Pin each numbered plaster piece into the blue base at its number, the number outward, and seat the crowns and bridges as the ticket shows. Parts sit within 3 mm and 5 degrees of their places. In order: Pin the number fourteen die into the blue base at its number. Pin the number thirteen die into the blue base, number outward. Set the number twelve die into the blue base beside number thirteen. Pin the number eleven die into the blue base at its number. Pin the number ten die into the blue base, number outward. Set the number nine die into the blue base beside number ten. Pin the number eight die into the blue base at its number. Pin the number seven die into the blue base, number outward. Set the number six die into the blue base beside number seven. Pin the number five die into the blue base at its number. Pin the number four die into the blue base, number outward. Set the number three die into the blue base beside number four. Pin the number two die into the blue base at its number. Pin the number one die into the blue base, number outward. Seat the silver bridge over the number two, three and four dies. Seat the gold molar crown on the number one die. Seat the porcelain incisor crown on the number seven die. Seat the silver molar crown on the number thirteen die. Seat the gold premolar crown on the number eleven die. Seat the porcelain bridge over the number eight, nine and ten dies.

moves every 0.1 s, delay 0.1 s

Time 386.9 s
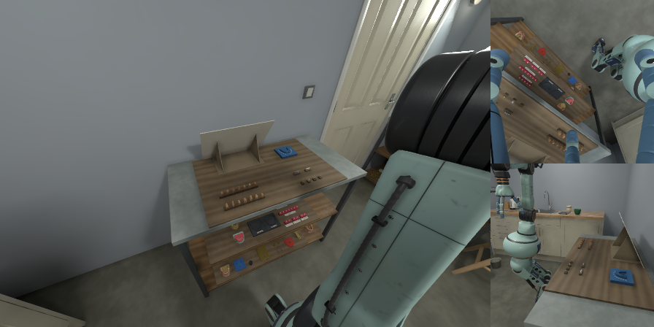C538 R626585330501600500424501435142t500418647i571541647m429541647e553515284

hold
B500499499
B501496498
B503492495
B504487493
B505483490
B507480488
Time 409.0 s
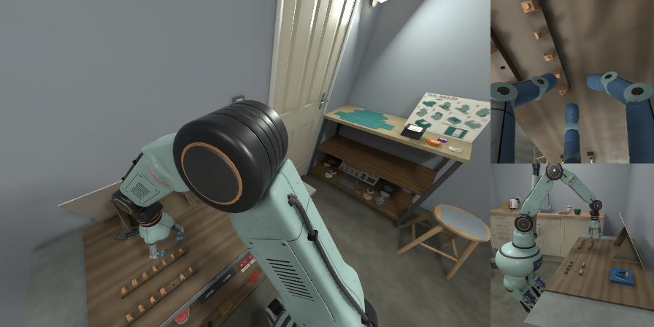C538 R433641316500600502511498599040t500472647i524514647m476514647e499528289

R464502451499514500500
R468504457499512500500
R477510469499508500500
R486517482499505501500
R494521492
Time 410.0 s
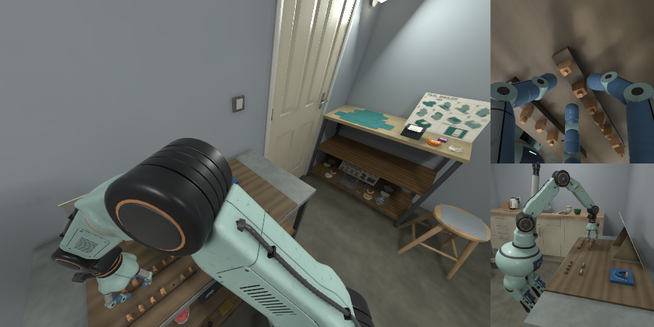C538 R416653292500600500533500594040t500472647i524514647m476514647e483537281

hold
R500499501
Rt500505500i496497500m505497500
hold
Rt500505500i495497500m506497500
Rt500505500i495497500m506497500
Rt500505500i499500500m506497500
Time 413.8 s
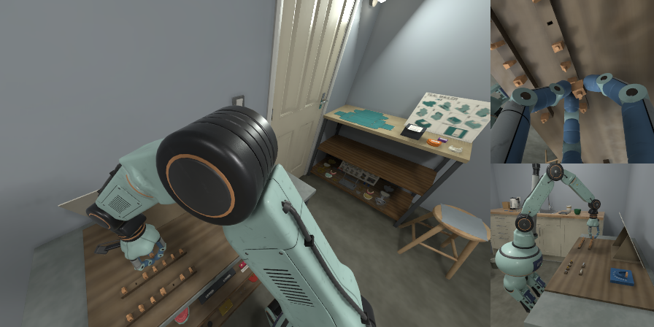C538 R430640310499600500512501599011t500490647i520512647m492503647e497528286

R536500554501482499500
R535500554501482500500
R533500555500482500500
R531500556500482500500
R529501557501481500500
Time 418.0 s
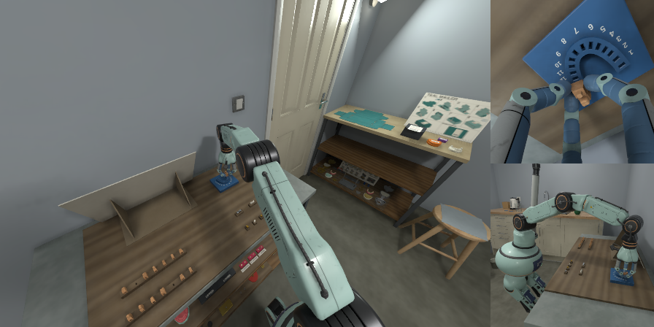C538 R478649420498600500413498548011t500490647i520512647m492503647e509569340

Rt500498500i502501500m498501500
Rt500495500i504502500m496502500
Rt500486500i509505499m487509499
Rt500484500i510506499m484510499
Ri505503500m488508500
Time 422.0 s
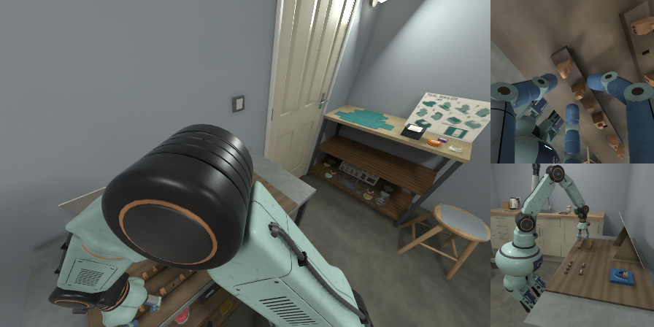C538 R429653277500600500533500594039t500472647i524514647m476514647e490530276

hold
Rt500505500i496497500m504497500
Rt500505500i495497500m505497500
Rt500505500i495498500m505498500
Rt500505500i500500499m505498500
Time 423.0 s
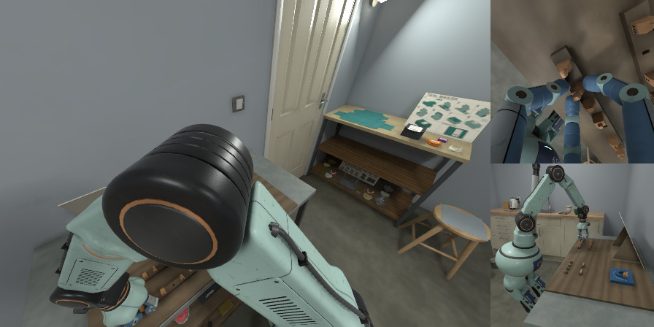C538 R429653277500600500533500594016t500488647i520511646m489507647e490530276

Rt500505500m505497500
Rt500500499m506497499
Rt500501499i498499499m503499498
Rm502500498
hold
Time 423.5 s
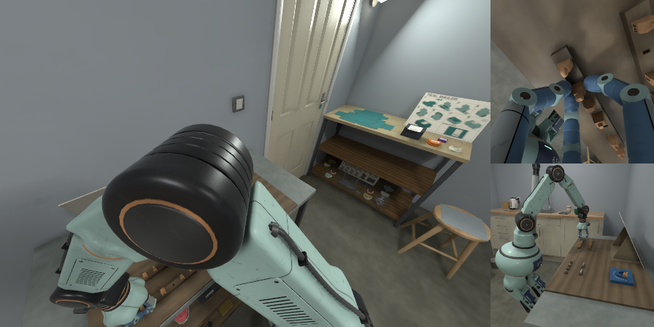C538 R429653277500600500533500594012t500491646i520512646m492503647e490530276

R499498500i499499500
R499497500
R500495500
R500494500m502499499
R500494500i498499499
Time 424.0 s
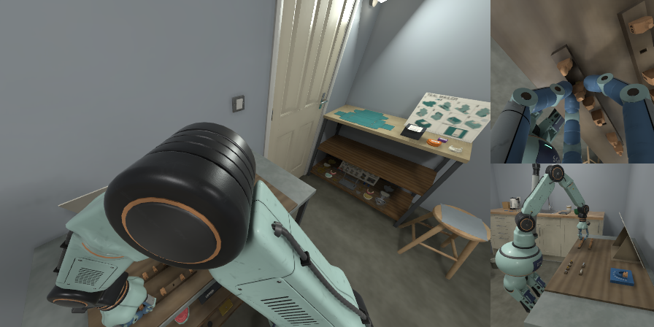C538 R429652277500600500533500594011t500491646i520512647m492504647e491529276

R500494500m501499499
R500495500
hold
hold
hold
R500493501
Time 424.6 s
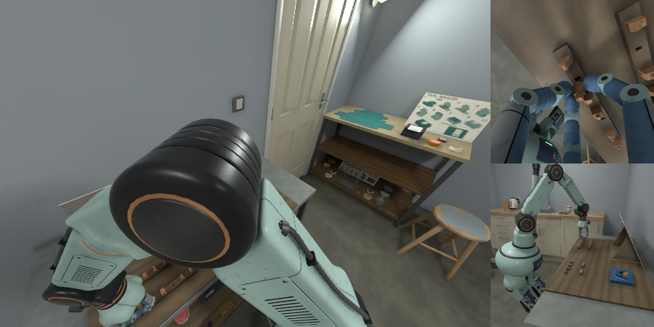C538 R429649277500600500533500594011t500491646i520512646m492504646e493528275

R501486503
R505481510500498500500
R509480520500495500500
R516486536500490500500
R522494549500487500500
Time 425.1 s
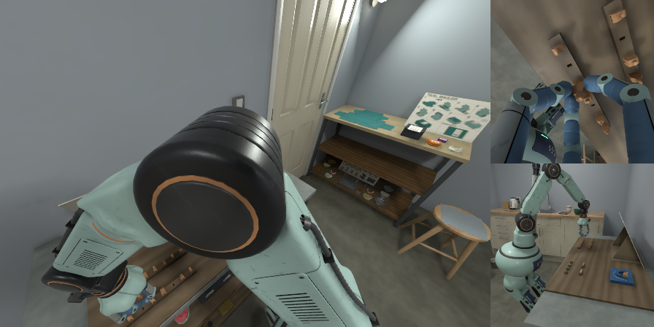C538 R431642282500600500529500596011t500491646i520512646m492504646e498525277

R525498556500486500500
R526500559501484500500
R525500560501484500500
R525500561501484500500
R525501561501484499500
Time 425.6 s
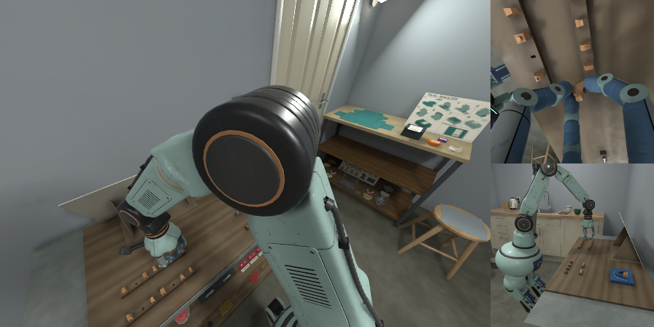C538 R444640313499600500501500600011t500491646i520512646m492504646e506523285

R524501562502484499500
R524500563502484500500
R523500563501484500500
R523501563501484499500
R522501563502484499500
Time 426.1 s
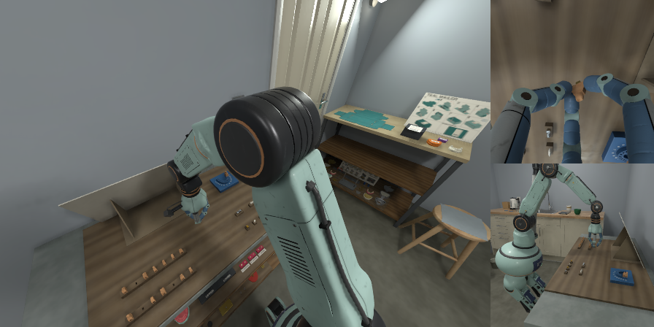C538 R457640347499600501471499596011t500491646i520512646m492504646e508527297

R521501564502483500500
R521501564501483500500
R521501565501484500500
R519501564502484500500
R519501565502484500500
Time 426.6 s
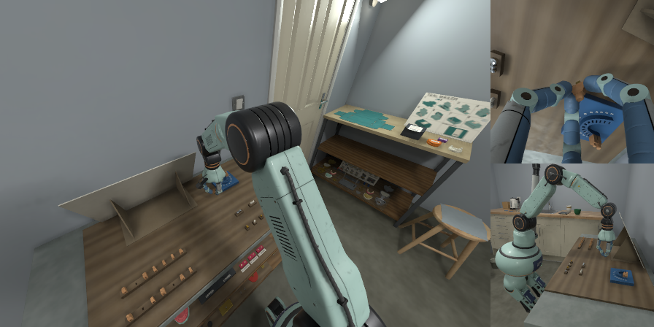C538 R469640382498600502443498582011t500491646i520512646m492504646e509537314

R518501563502484499500
R515501554502487499500
R512501543502490500500
R508501527501493500500
R504501514501496500500
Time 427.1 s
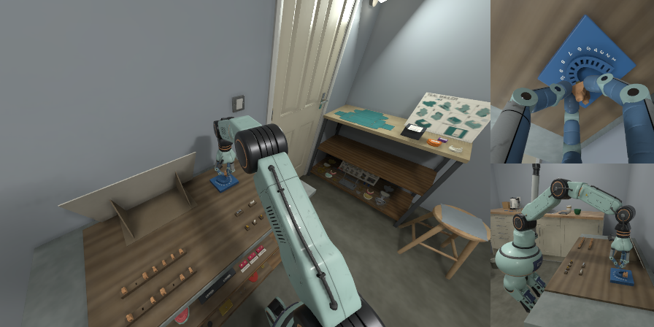C538 R478640412499600503423497564011t500491646i520512646m492504646e510555332

hold
hold
hold
hold
R500503501
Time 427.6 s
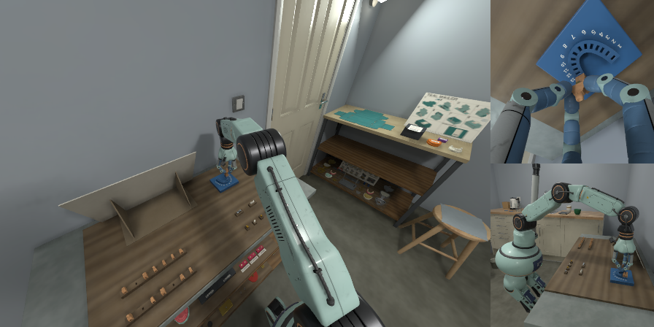C538 R479640416498600504421496561011t500491646i520512646m492504646e511558335

R499507501500499499500
R499510500
R500511500
R500510501
R499508502
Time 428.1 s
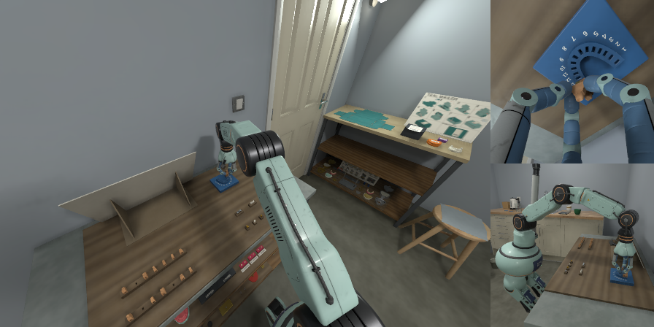C538 R479645416499600504421497561011t500491646i520512646m492504646e510560336

R499506501
R500504501
R500503500
R500502500
R500503500
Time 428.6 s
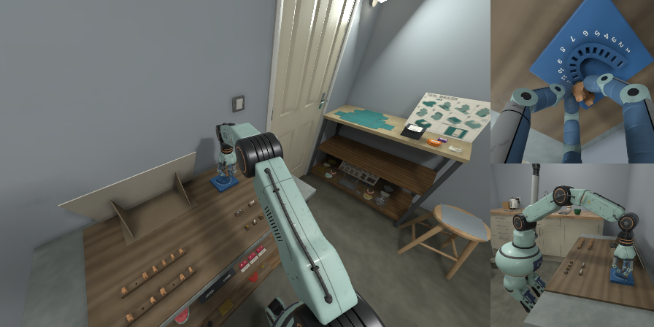C538 R479647417499600504421497561011t500491646i520512646m492504646e510562336

R500504500
R500505500
R500504500
hold
R500501500
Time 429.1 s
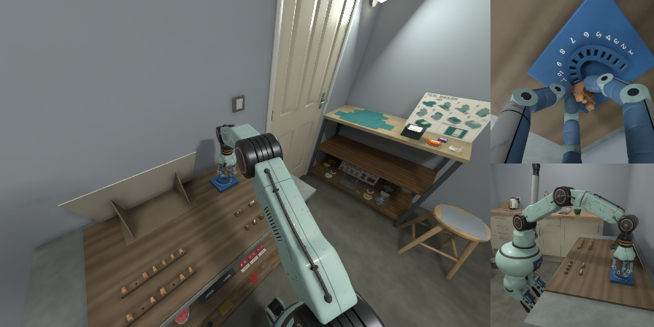C538 R479649417499600504421497561011t500491646i520512646m492504646e510563337

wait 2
Ri499500500m501500500
R500501500
Rt500499500i501500500m499501500
Rt500496500i503501500m497502500
Rt500494500i505502500m495503500
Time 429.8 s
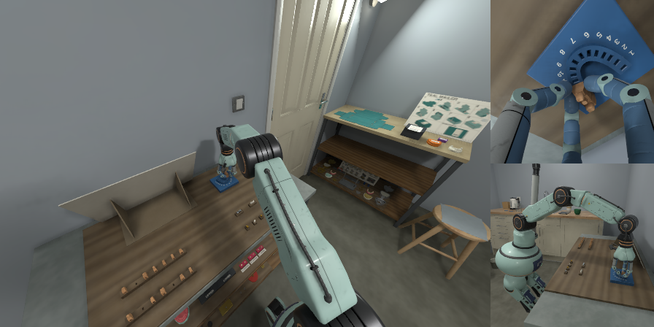C538 R479650417499600504421497561012t500491646i520512647m492504647e510563337

Rt500483500i512507500m485509500
Rt500485500i508505500
R500496500t500489500i502501500
R500490500i496498500
R499484498500501500500i494497500
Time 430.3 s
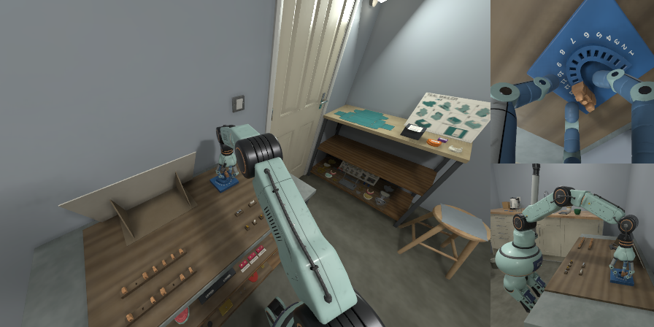C538 R479649417499600504421497561042t500473646i530517647m478512646e510562337

R499480495500502500500m499501500
R497483484500505500500
R493491469499509500500
R487496455499513500500
R482499445499517500500
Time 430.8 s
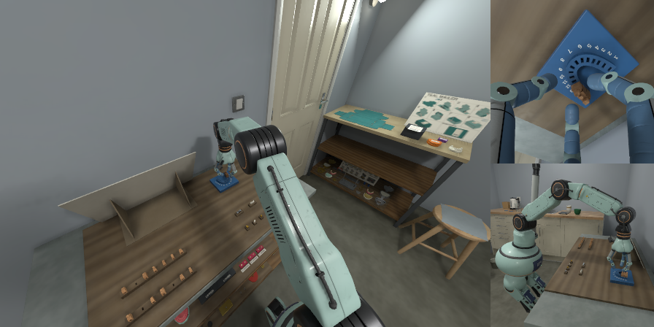C538 R477641409499600504426497567040t500472646i524514647m476514646e510553331

R478499438499520500500
R476499437499521500500
R474499437499521501500
R473500438498520501500
R473500439498520500500
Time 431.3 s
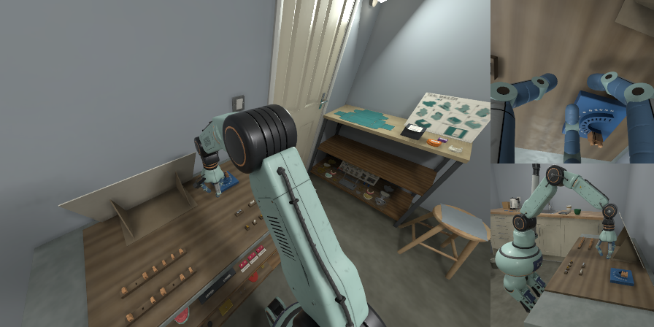C538 R465641377500600504455496589040t500472646i524514647m476514646e507536311

R472500438498521500500
R472499438499520500500
R471499439499520500500
R471500439498521500500
R470500439498521501500
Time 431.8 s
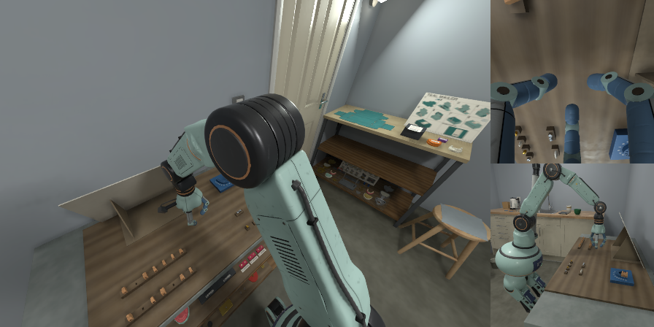C538 R450641343500600502492498600040t500472646i524514647m476514646e505528296

R471500442499520501500
R472501446499518500500
R477505455499515500500
R483512467499511500500
R490518481499507500500
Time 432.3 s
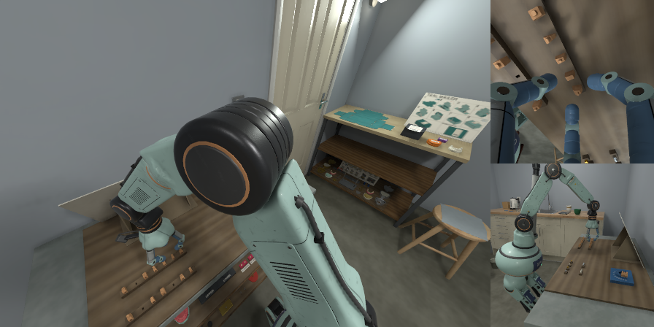C538 R435642312500600501527499596040t500472646i524514647m476514646e500527286

R495522492
R498521498499501501500
R500516500
R501510500
R501505500
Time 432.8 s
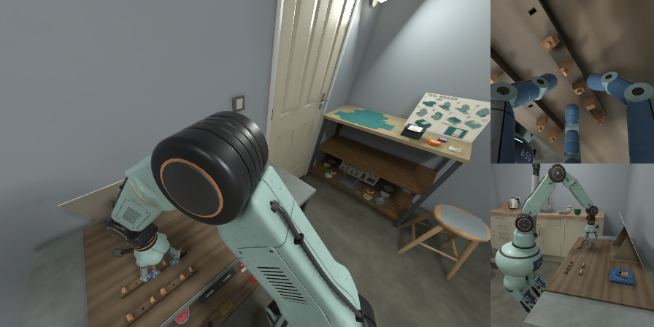C538 R433652307500600500533500594040t500472646i524514647m476514646e493531287

hold
R500500501
hold
hold
Rt500505500i496497500m504498500
hold
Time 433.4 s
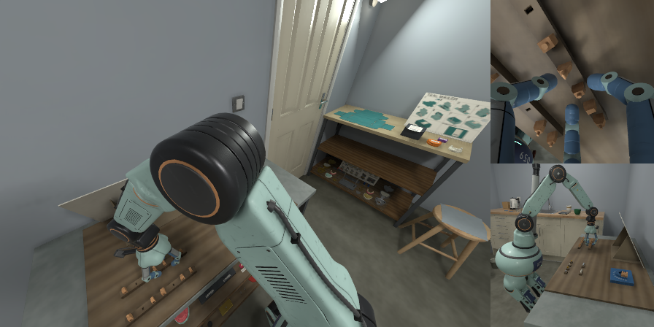C538 R433653307500600500533500594040t500472646i524514647m476514646e493531287

Rt500505500i496497500m504498500
Rt500505500i496497500m504498500
Rt500505500i496498500m504498500
Rt500505500i500501500m504498500
Rt500505500i501501500m504497500
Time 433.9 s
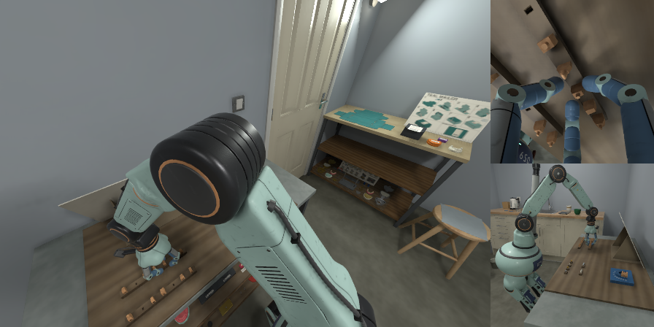C538 R433653307500600500533500594025t500481647i519511647m482511647e493531287

Rt500505500m504497500
Rt500505500m504497500
Rt500505500m505498500
Rt500505500m505498500
Rt500505500m505497500
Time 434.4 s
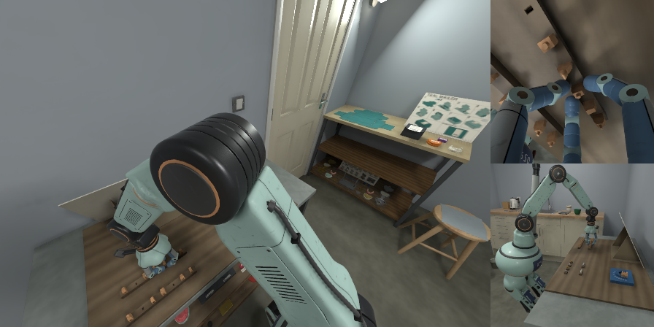C538 R433653307500600500533500594016t500489647i520512647m488507647e493531287

Rt500505500m505497500
Rt500505500m500500499
Rt500501499i497498499m501500499
hold
hold
